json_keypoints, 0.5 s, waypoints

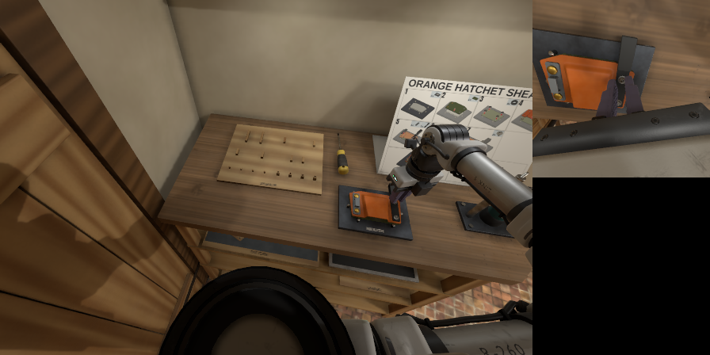R 579 -408 61, 1 0 -100, 9 -100 0, 13. Base. Camera 244 -6 636, 61 -5 -79, -9 -100 0
{"arm": {"points": [578.5, -407.6, 181.2, 577.8, -391.4, 61.1, 580.9, -424.5, 61.2]}, "base": [0.0, 0.0, 0.000]}

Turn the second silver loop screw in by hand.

{"arm": {"points": [577.7, -407.5, 183.4, 562.8, -402.8, 63.3, 594.5, -413.0, 63.6]}, "base": [-0.1, -0.1, 0.000]}
